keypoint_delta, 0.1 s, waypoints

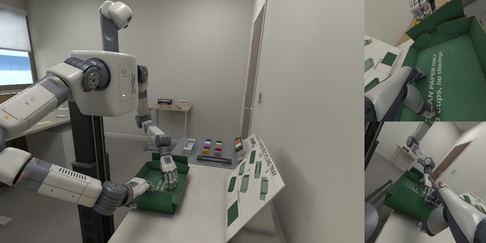R -154 487 632, 14 91 40, 30 -42 86, 47, tips 15 16 124, 21 78 126, 4 78 125, -12 79 122, -27 81 109. L -72 571 872, 0 100 0, -36 0 93, 83, tips 15 1 125, 22 -96 125, 4 -99 124, -13 -97 122, -28 -96 107. Base. Camera 588, 1 26 97, 100 -3 0

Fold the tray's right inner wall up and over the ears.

R513506548492505478496511490t500500500i500500500m500500500r500500500l499500500 L498514506501499497496500505t500501500i499500500m500503501r500501500l500499499 B500500500
